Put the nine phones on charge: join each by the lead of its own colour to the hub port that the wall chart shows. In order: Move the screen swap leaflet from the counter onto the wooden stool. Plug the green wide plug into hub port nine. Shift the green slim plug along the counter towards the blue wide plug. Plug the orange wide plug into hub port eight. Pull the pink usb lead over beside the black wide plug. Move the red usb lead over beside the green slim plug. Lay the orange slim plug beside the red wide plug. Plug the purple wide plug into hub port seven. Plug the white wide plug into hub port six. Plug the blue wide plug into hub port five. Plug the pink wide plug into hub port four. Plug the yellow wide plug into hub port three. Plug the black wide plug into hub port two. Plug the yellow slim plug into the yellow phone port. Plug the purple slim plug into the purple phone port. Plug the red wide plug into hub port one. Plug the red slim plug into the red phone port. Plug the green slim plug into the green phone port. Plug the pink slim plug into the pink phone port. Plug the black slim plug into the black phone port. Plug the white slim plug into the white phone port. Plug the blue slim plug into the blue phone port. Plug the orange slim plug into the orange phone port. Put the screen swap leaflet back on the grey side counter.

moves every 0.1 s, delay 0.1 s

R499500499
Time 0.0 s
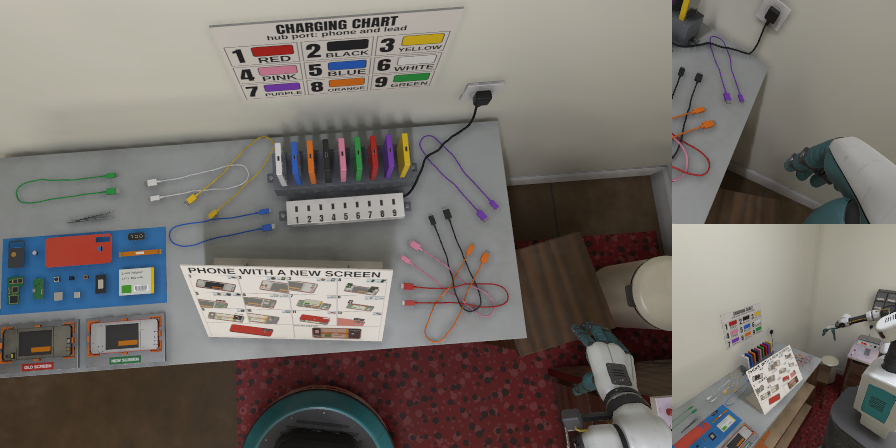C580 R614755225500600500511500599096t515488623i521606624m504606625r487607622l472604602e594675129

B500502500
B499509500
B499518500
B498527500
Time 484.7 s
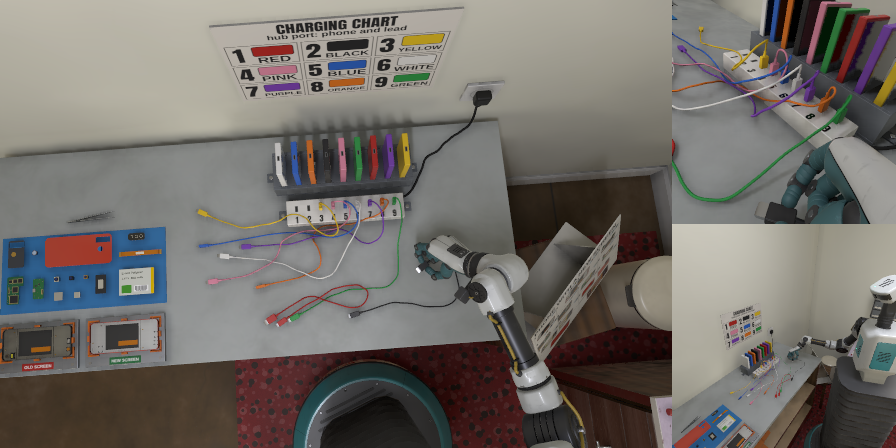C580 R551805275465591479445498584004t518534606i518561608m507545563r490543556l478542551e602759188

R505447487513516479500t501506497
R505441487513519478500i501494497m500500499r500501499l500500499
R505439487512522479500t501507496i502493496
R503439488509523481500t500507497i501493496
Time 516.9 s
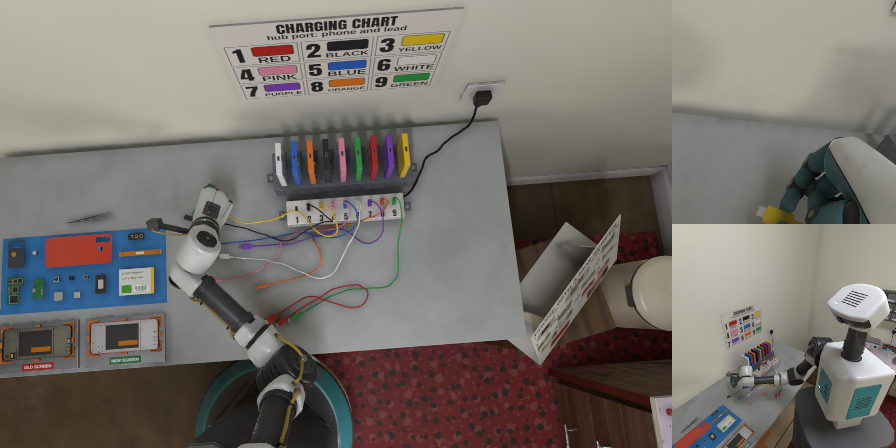C580 R420799315472595513532497595002t517534606i518557609m506545563r490542556l478542551e476764221

R529497508496491487500t501506497i502493496r500501500
R523524505498494492500i501493496
R514541502499497496500
R505541500t501507497
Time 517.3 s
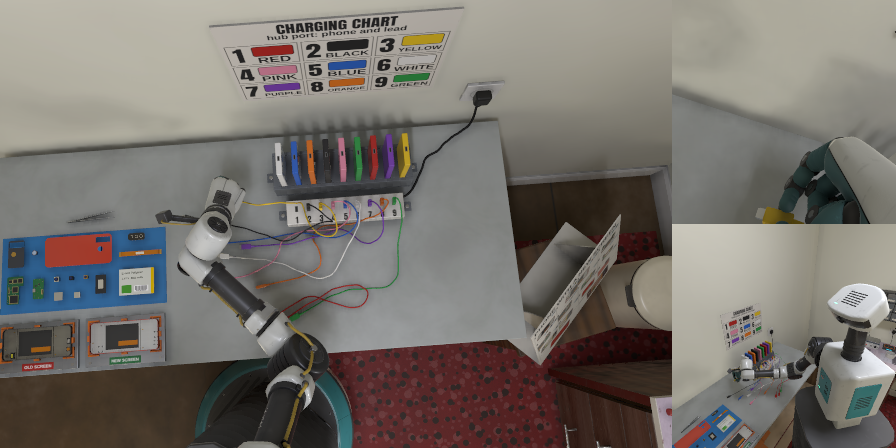C580 R430804317484598507523497597002t517534606i519557609m506545563r490543556l478542551e480762224

R501533500
R500525500
R501517500t500504498i500496498
Rt500501500i500499500
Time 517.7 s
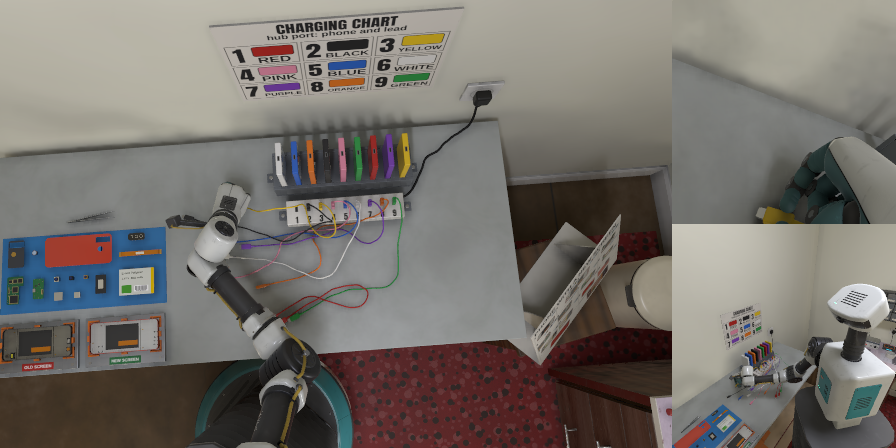C580 R430817317485599507523497597002t518534606i518557609m506545563r490543556l478542551e476764221

Rt500498500i500502500
Rt500495501i500504500
Rt500491500i499511499m500499502r500499502l500499501
Rt499489500i498513499m500499506r500497503l501498503
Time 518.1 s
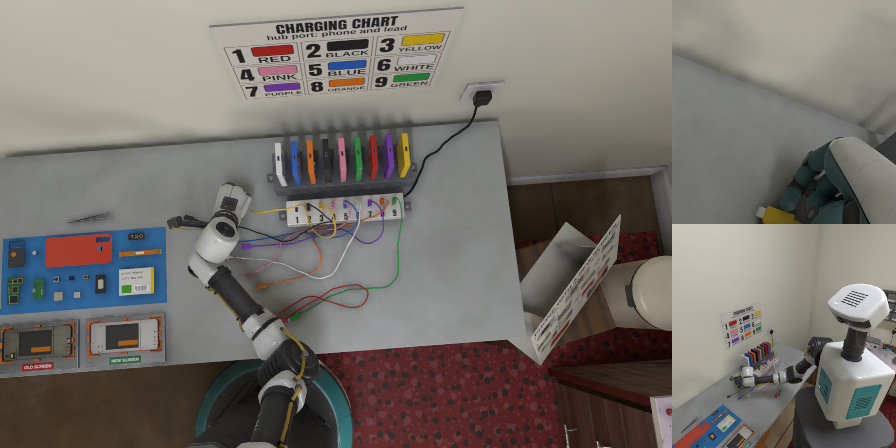C580 R430817317484599507523497597007t517531607i518560609m506545563r490543556l478542551e476764221

Rt500493500r500498506l501498506
Ri499504500m500500506r500500505l501498504
Rm500500506r500500503l500500502
Rr500500502l500500502
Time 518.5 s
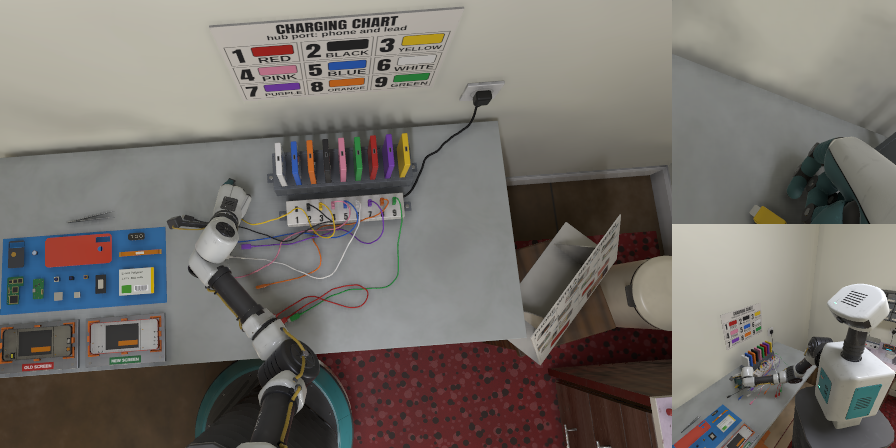C580 R430817317484599507523497597021t517522607i517572608m506544571r490541562l479539556e476764221

R502498500t499501500m500500503r500500502
R503492500r500500502l501499502
R504485499m500500501r500500502l500500502
R504480499l500500502
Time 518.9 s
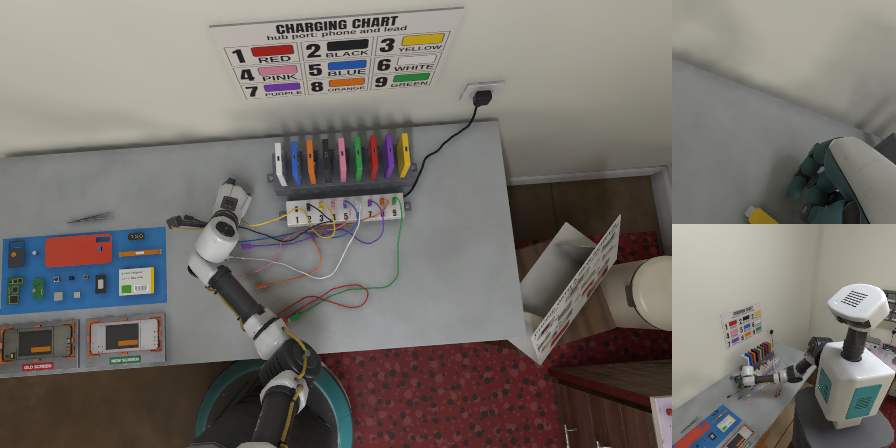C580 R430815317484599507523497597020t517523607i517571608m506544574r490541564l479539558e477764221

R505478499
R505480499r500499501
R504485499
R503492500
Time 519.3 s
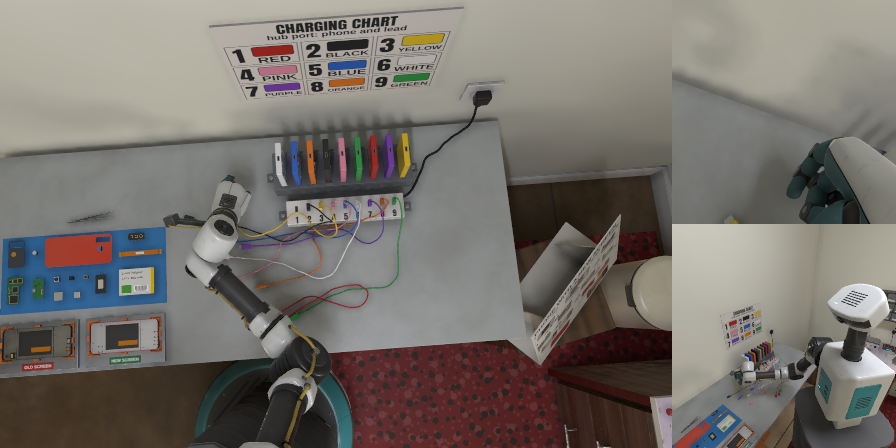C580 R432806316484599507523497597020t516523607i517571608m506544574r490540566l478539560e482762222

R502499500
hold
hold
R500505498503504502500t501505500i501495500
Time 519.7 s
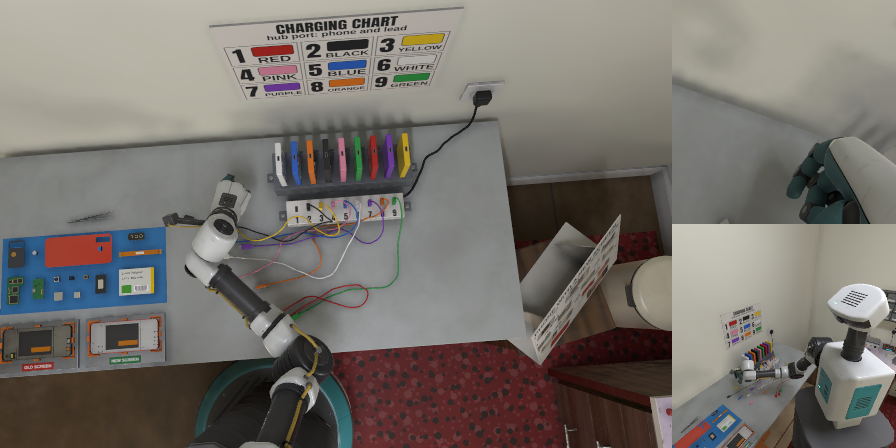C580 R432804316485599507523497597019t516523607i517571608m506544574r490540566l478539560e483762223

R498509496507508505500
R496514493512513508500i501494500
R495517492516517510500
R494519491517517511500
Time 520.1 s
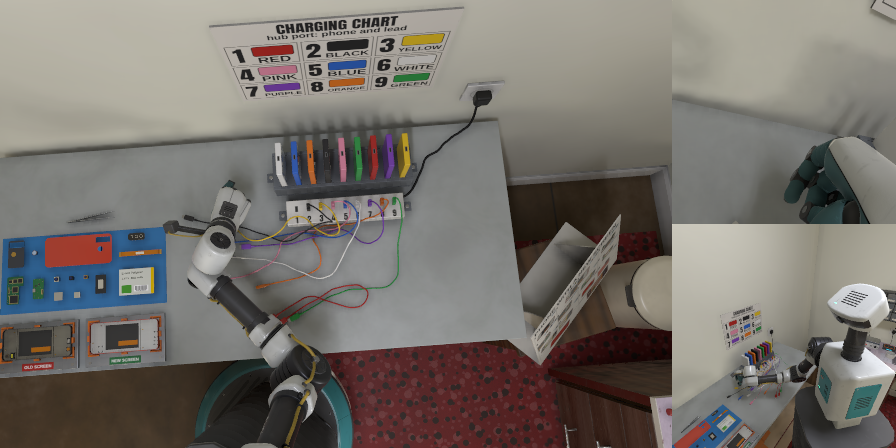C580 R430808315479595522537487592012t517528607i518566608m506544574r490540566l478539560e481765218

R493518492516516511500t500501500
R494515494512512509500t500499499i500497499
R495512497508508506500t500504497i501494497m500500498r500501498l501500498
R497511502t500501499i500498499m499500500r500501500l501500500
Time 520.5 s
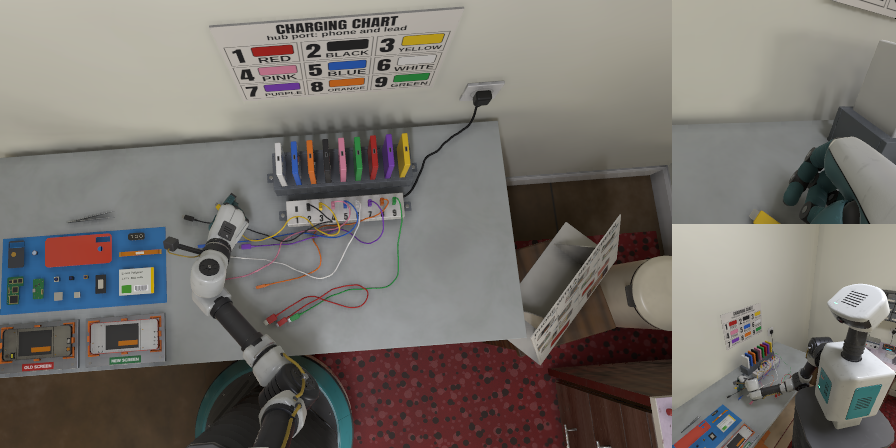C580 R427814313474585545557476579010t517528606i518563608m506544574r490540566l478539560e475770208

R498511505t500501501i500502501m500500501
R499509505m500500501r500500501
R500508504t500504501i500496501
R500507503500501500500t500505500i500495500
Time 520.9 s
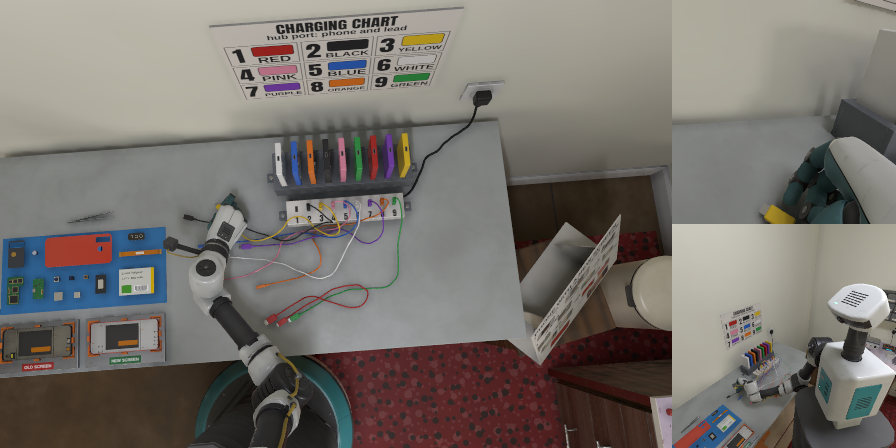C580 R425817314473584547559475577008t517530606i518563608m506544574r490541566l479539560e472770209

Ri500495500
Rt500504500i501495500
Ri501495500
Rt500501500i500499499
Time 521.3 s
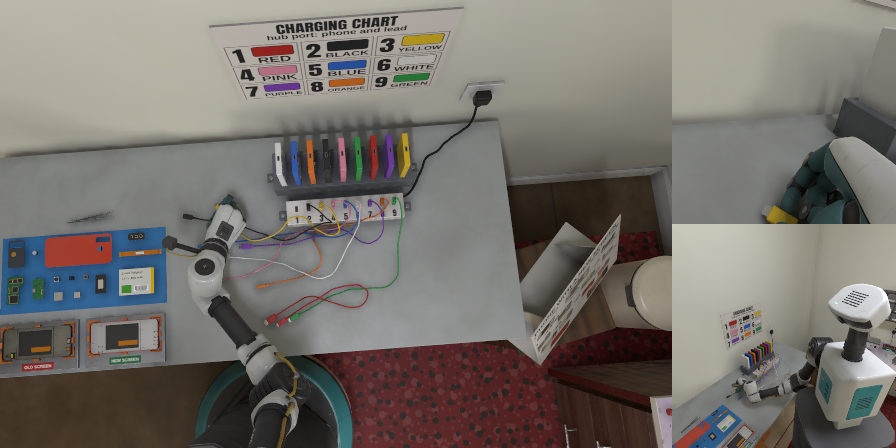C580 R425817314473584547559476577002t518534607i518558609m506543574r490541566l479539560e471770209

Rt500504498i501494497m500500499r500500499l500500499
Rt501509495i502490494m500500497r500500497l500500497
Rt501513493i503487492
Rm500500497r500500497l501500497
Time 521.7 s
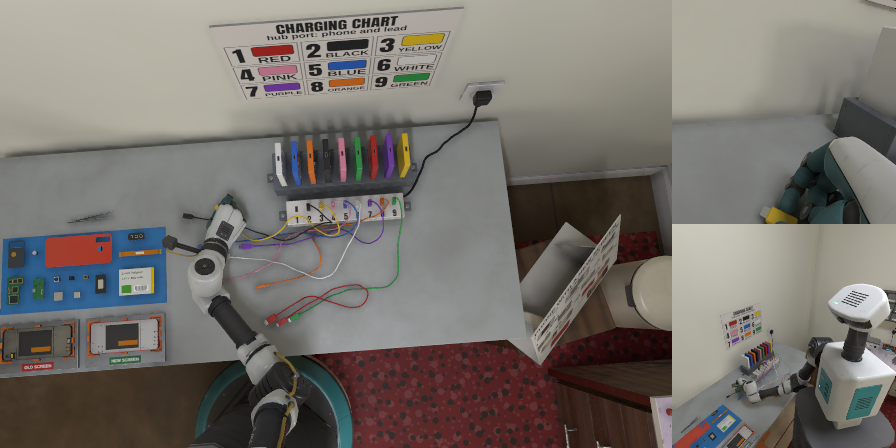C580 R425817315473584547559476577002t518534606i519557608m506543572r490541564l479539558e470770209

Rm500500497r500500497l501501497
R503505501498500501500m500500497
R503506501496500502500m500500497r500500497l500500498
R504506501493500503500m500500497r500500497l500500498
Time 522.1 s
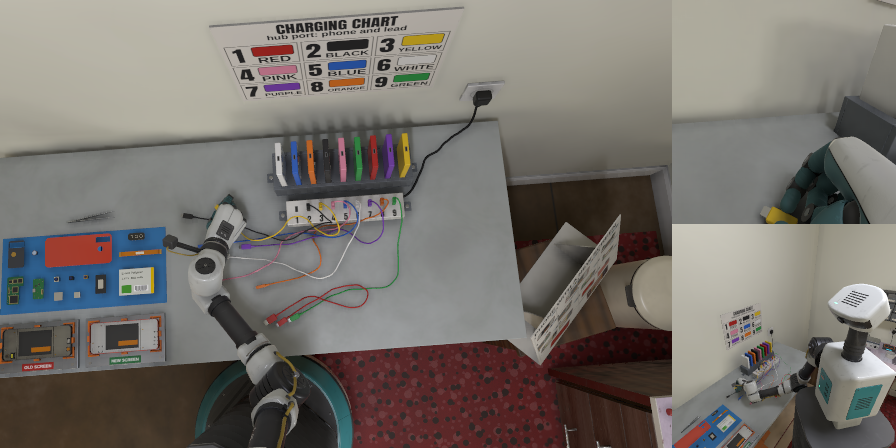C580 R425818315472584546559478577002t519534606i518557608m506544569r490540561l479540555e471770210

R503506500491501504500
R503507500491501504500m500500497r500501497l500501498
R502507499491500504500
R502507499493500503500
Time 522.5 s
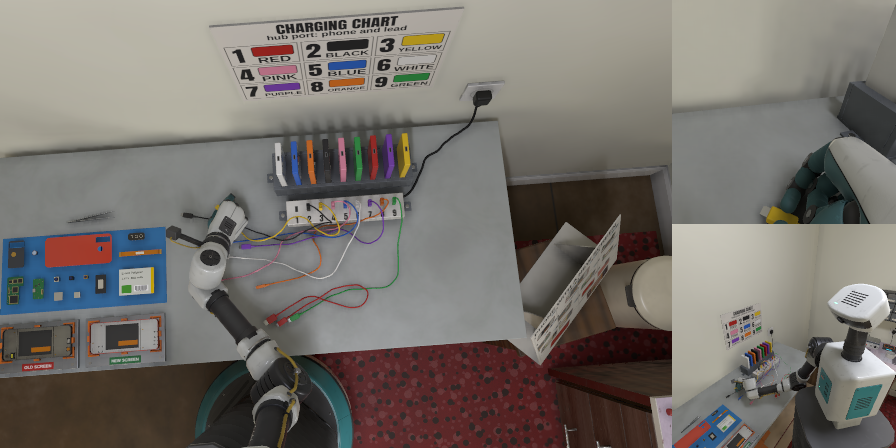C580 R425818315467587536561490579001t519534606i518557608m506544565r490541557l479540552e471769211

R502507499494500502500m500501498r499501499l500501499
hold
hold
hold
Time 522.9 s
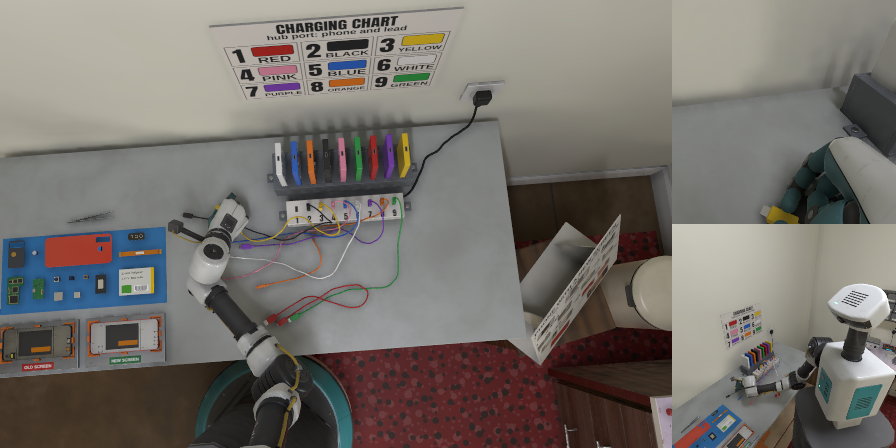C580 R425819315465588531561496579002t519534606i518557608m506545563r490542556l478541551e472768213

R502500499t500511495i503488494r500501499
R502495498499499500500t499510495i502489494
R499494497500493500500i500490495
R496496496500486501500t501506497i497493496
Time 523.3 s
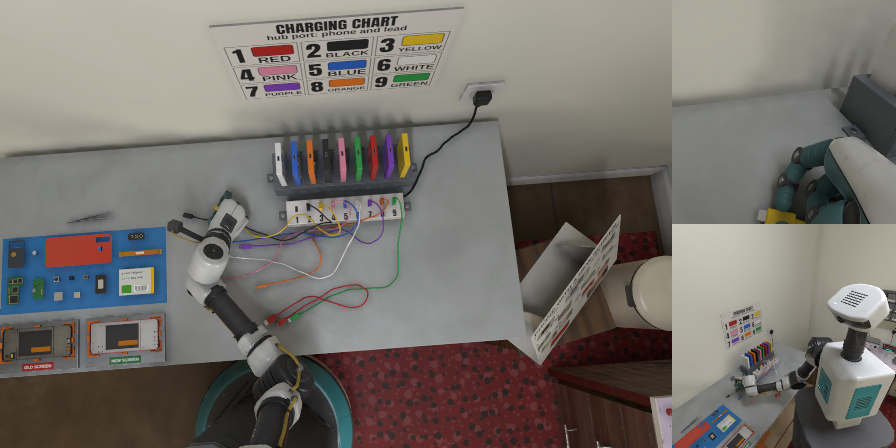C580 R424817314464588530559497580001t517534606i521556608m506545563r490543556l478541551e473768213

R493499494500478501500t501504498i500495497
R491499492500472500500m500500501r500500501
R491500492500472500500l500500501
R492499493500476501500t500505497i501494497
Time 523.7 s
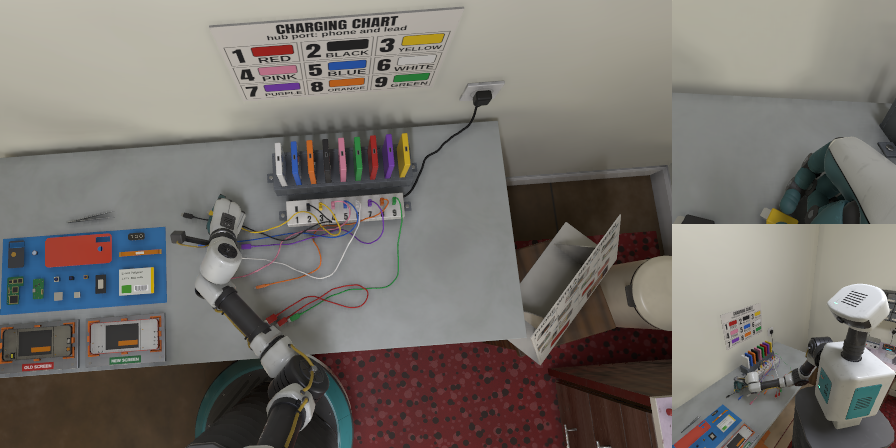C580 R420816311456588517530497595002t518534607i518557609m506545563r490542556l478542551e480768213

R495501495500483501500t500506497
R497503497500489500500t500505497l500500499
Rt500504498i501495497l501500500
Rm500500501r500500501
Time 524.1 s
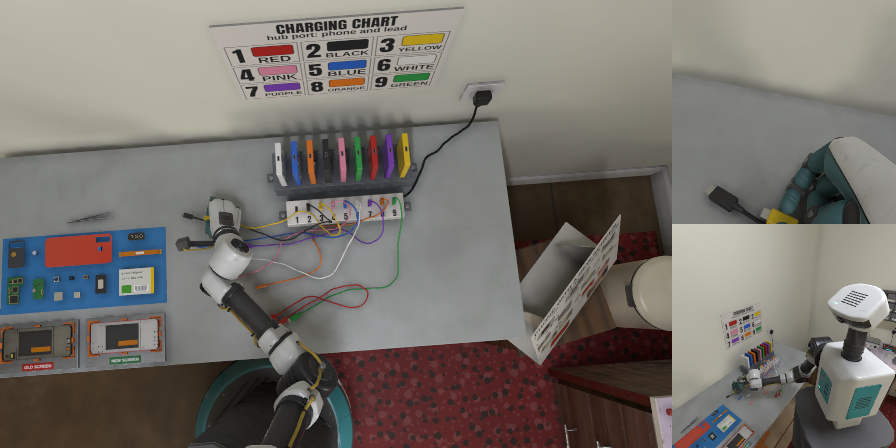C580 R418817308454588506508497600002t517534607i518557609m506545564r490542557l478542551e485766214

Rm500500502l501499501
hold
hold
R502501498
R502502497
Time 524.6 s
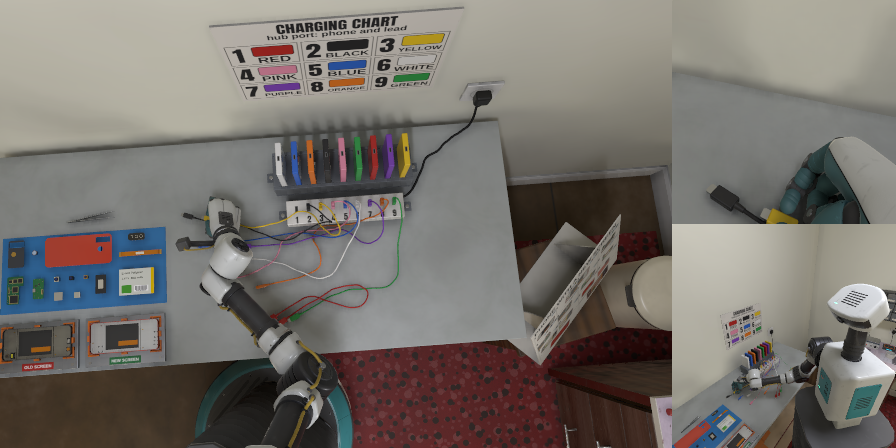C580 R418817308454588506508497600002t517534607i518557609m506545565r490542558l479541552e485766214

R502503497
R501504499t501503498i501497498r500500501l500500501
Rt500501499i500499499r500500501
Rt500499500i500501500r500500499l500500499
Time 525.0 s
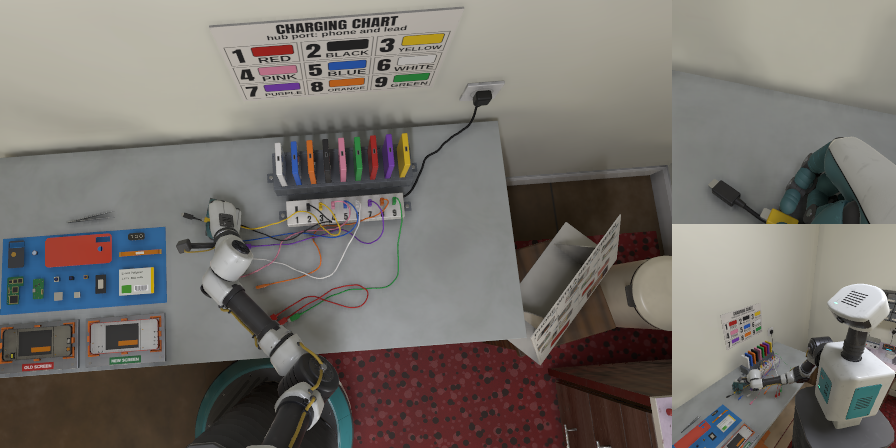C580 R418817307454588506508497600002t517534607i519557608m506545565r490542558l479541553e485766214

Rt499496500i499503500r500500499l500500499
hold
Rt500499500
Ri500503500m500500501r500500501l501500501
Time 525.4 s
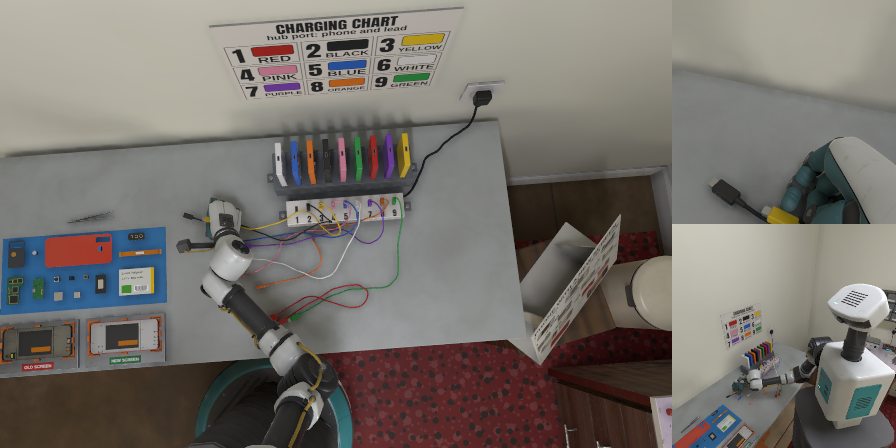C580 R418818307454588506508497600006t517531606i518559608m506545565r490542558l478541552e485766214

Rt501502500i500502500m500499504r500499504l501498503
Rm500500506l501499505
Rm500500506r500500504
Rt500501500i500499499m500500504r500500503l500500503
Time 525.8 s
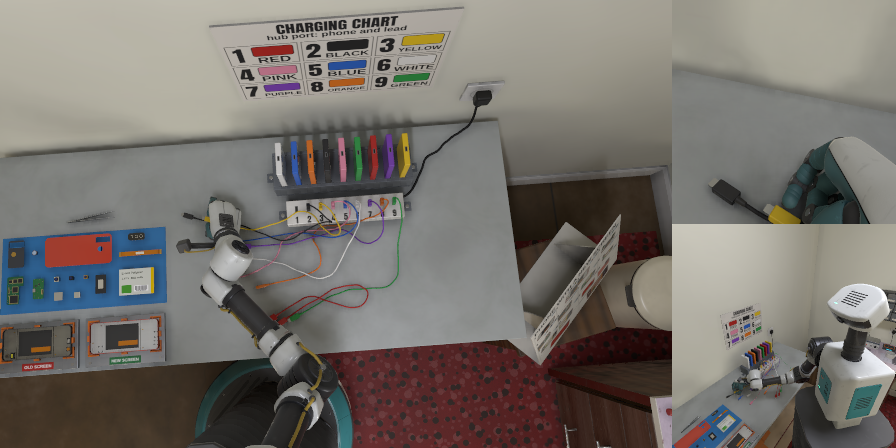C580 R418817307454588506508497600006t518532607i518562608m506544569r490541561l479539555e485766214

Rt500499500i500501499
R502501500500503500500m500500502r500500502l500500502
R502501500500506500500r500500502
R502501499500508501500m500500501
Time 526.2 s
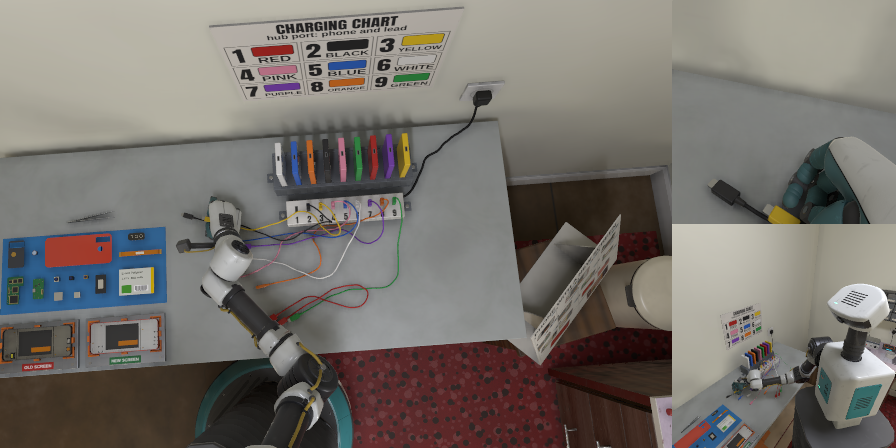C580 R418817307454588507510497599007t518532606i518562608m506544573r490541564l479539558e485766213

R503501499500510501500r500499501
R503502498500509500500
R502502499500507500500r500499501
R502503500500504500500
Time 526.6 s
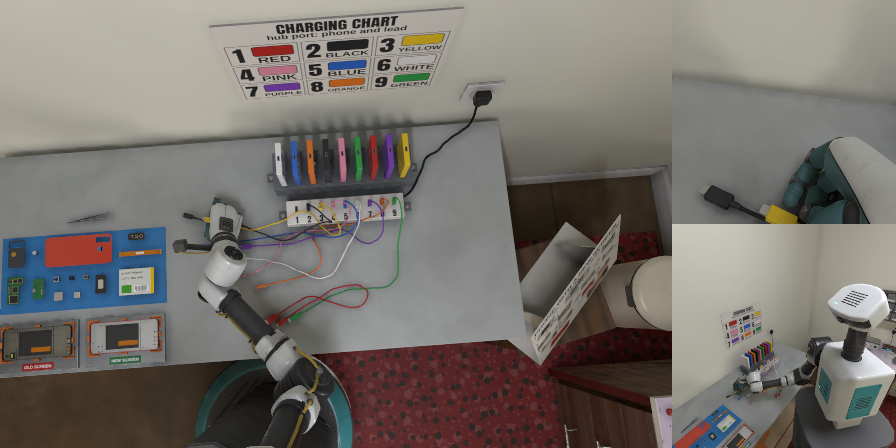C580 R419817307455588513523497597007t518531606i518563608m506544574r490541566l479539559e482768211

R501505500500502500500
R501507500
R501507500
R502506500
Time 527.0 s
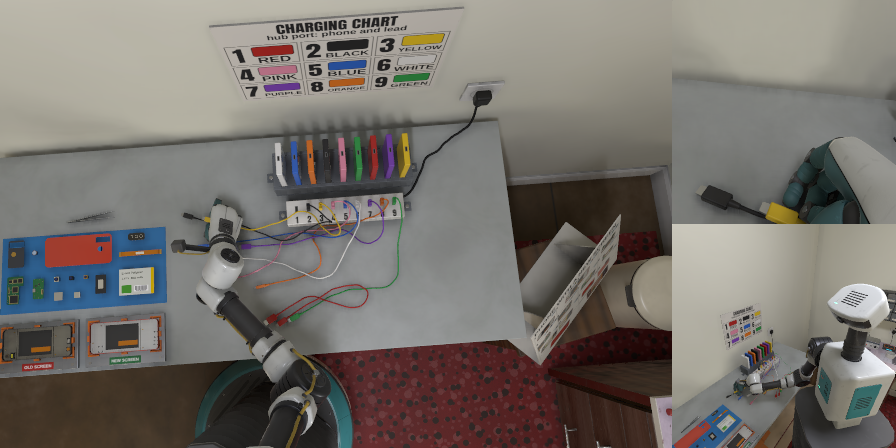C580 R418819307455588515526497596007t518531606i518563608m506544574r490540566l479539559e481768210

hold
hold
Rt499504501i500495500
hold
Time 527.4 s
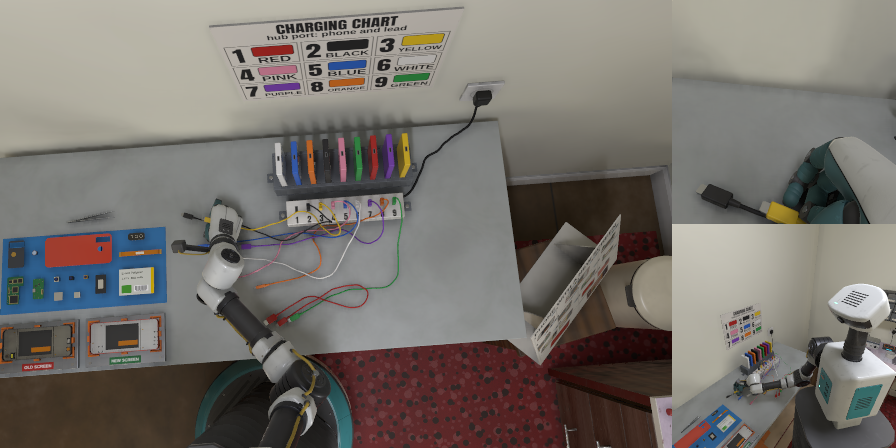C580 R418819307455588515526497597007t518532605i518563607m506544574r490540566l479539559e481768210

hold
Rt499499501i500500501
Rt500503499i501496498m500500499r500500499
Rt500508496i502491495m500500497r500500497l500500497
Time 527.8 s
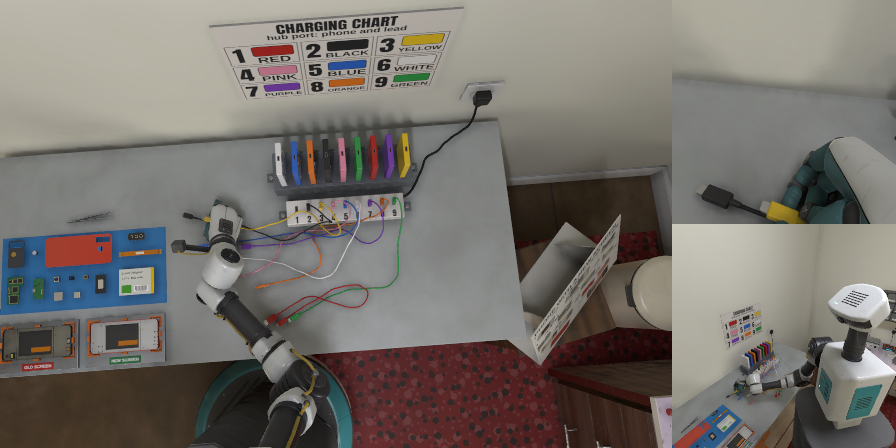C580 R418819307455588515526497596003t518534606i518559608m506544574r490540566l479539559e481768211

Rt500512495i502488494l501500497
Rm500500497r500500497
Rm500500497r500500497l501501498
Rm500500497l500500498
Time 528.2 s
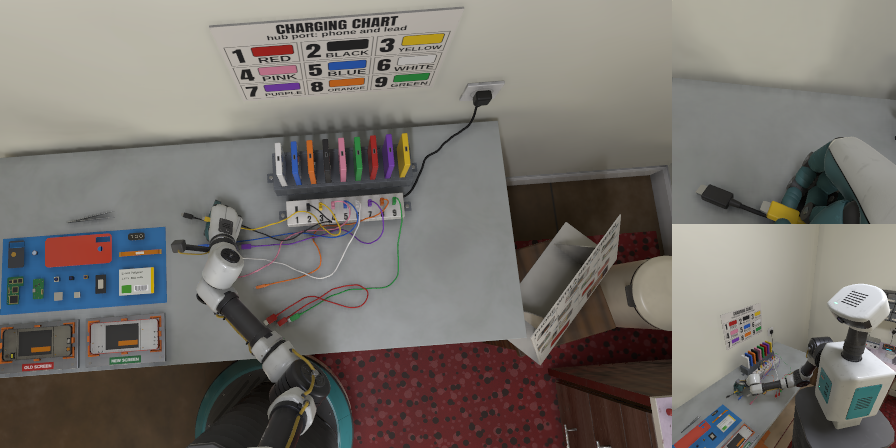C580 R418819307455588515526497596000t519535605i519557607m507544571r490540563l479539556e481768211

Rm500500497r500500497l500500498
Rm500500497r500500497l500500498
hold
Rm500500497r500501497l500501498
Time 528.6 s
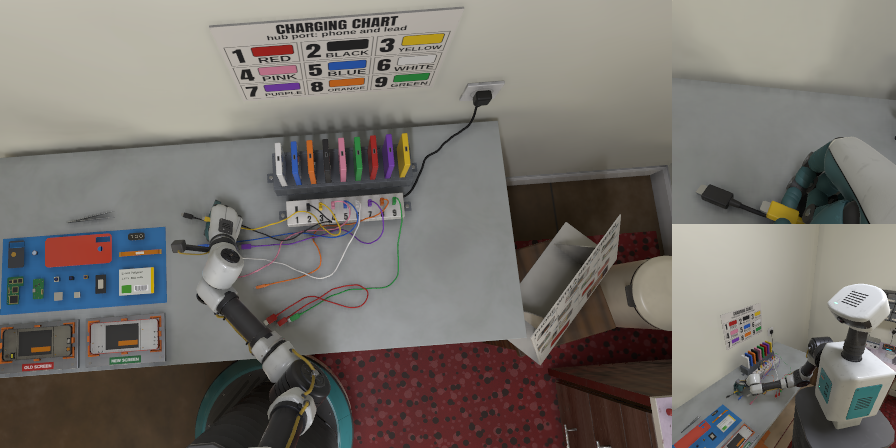C580 R418819307455588515526497596000t519536605i518557607m507544566r491540559l479540553e481768210

hold
R502501500
R502495500m500501498r499501499l500501499
R502485500
R502475500t501507497i502492496r499501499l500501499
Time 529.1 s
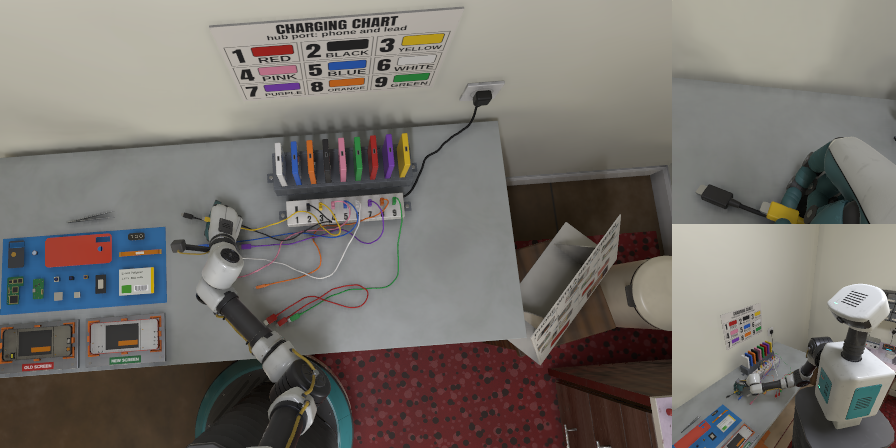C580 R418818307455588515526497596000t518536605i518558607m507544564r490541557l478541552e481768211

R504471500503499496500t500503499i501495498r500501499
R507471500508497489500r500502499
R513469499510496481500t500504498
R523466499510495473500i501494497
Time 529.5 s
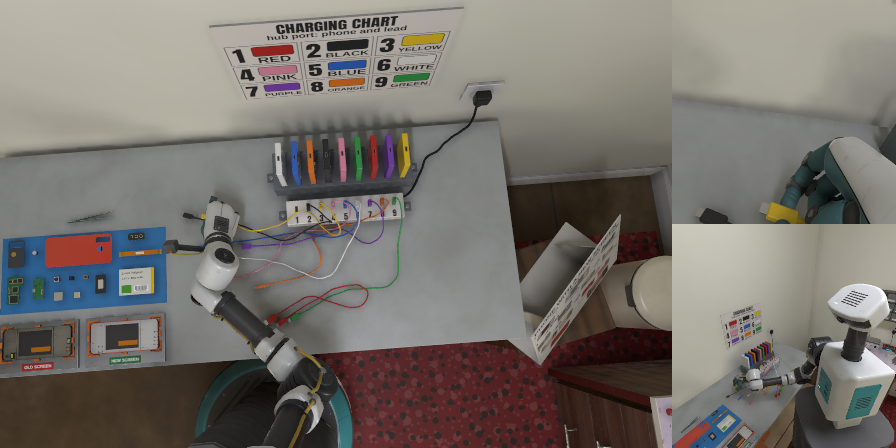C580 R420806307462590519524490597002t518535606i519558608m507545563r490542556l478542551e485767211

R532463499508495468500t501506497i501493496
R538463498506496465500t501508496i501492495
R541463498504496465500t501509496i502491495
R542462498502497464500t501510495i502490494
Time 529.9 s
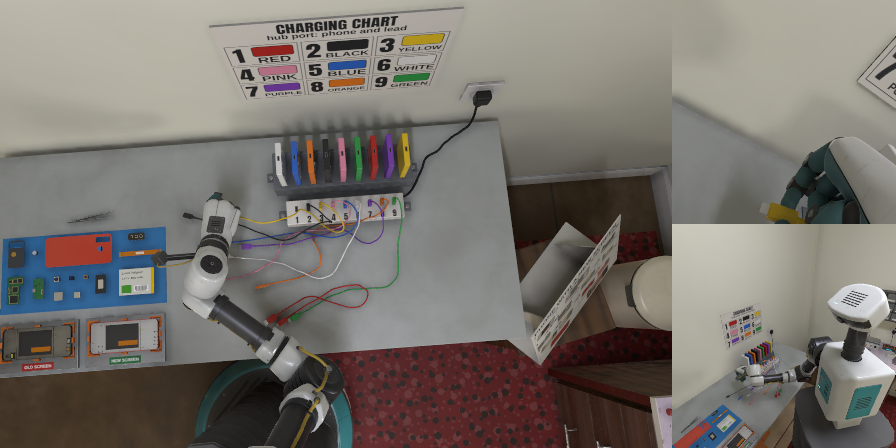C580 R433791307501596528509472596001t518535605i518557608m507545563r490543556l478542551e488765213

R541464498501497466500t501511495i502489494
R536469498501498471500
R530476498501499477500t501512495i502488494
R522483499500499483500
